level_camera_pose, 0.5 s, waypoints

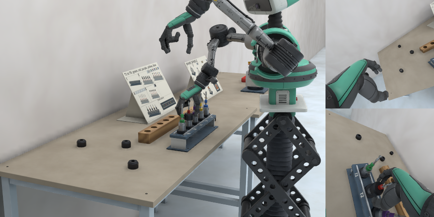R 119 541 2063, 1 100 2, -96 2 -26, 48, tips 15 15 124, 24 78 125, 6 78 125, -10 41 62, -22 39 56. L 53 194 1634, 0 100 0, 96 0 -29, 60, tips 15 -9 124, 24 -84 125, 7 -84 125, -10 -41 66, -22 -39 60. Base. Camera 1473, 0 24 97, 100 0 0
R530635766501600502404502474048t500500500i500500500m500500500r500500500l500500500 L513548659500600500596500471060t500500500i500500500m500500500r500500500l500500500 B500500500

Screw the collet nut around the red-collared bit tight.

R530635765501600500447501416049t501500501i500499500r500500503l501500502 L513548658500600501596500471060
